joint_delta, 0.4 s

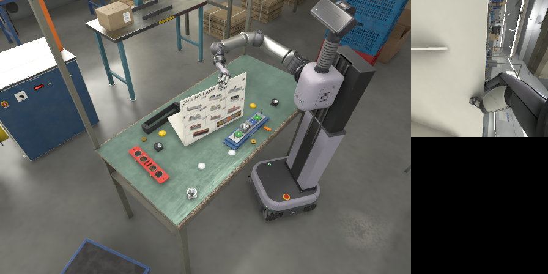R joints 113 59 75 88 -23 -65 -115, 524 -114 1087, 48 47 -74, -52 83 20, 0, tips 14 33 104, 21 42 105, 6 42 105, -8 36 46. Torso joints 745. Base. Camera 877 944 1915, -17 -66 -74, -97 24 1

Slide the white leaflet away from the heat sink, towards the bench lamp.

R540495488536448515531500t505533480i491479488m498486491r500500500
